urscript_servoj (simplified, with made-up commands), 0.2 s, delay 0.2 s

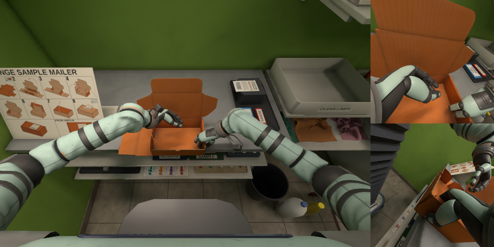R joints 28 32 -44 92 91 -72 -30, 387 -77 907, 0 4 -100, 4 100 4, 4, tips 13 33 103, 17 49 105, 4 50 105. L joints 34 39 -51 105 59 -52 104, 434 20 1003, -16 -80 -57, -94 -6 35, 6, tips 13 -30 104, 17 -49 106, 4 -49 105. Torso joints 405. Base. Head 0 54. Camera 70 0 1526, 57 0 -82, 0 -100 0
right: servoj([0.4924, 0.5646, -0.7718, 1.6049, 1.5861, -1.2629, -0.5158])
right: rq_move(243)
right: set_thumb([0.013, 0.033, 0.103])
right: set_index([0.017, 0.049, 0.105])
right: set_middle([0.004, 0.050, 0.105])
left: servoj([0.5857, 0.6834, -0.8982, 1.8352, 1.0291, -0.9034, 1.8236])
left: rq_move(237)
left: set_thumb([0.013, -0.030, 0.104])
left: set_index([0.017, -0.049, 0.106])
left: set_middle([0.004, -0.049, 0.105])
set_torso([0.405])
set_base([0.000, 0.000, 0.0000])
set_head([-0.0004, 0.9510])

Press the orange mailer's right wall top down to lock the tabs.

right: servoj([0.4931, 0.5638, -0.7719, 1.6025, 1.5871, -1.2631, -0.5177])
right: rq_move(255)
right: set_thumb([0.015, 0.052, 0.094])
right: set_index([0.017, 0.034, 0.099])
right: set_middle([0.004, 0.044, 0.102])
left: servoj([0.5763, 0.4508, -0.8584, 1.8160, 0.8035, -1.2733, 2.3101])
left: rq_move(236)
left: set_middle([0.004, -0.049, 0.106])
set_base([0.000, 0.000, 0.0002])
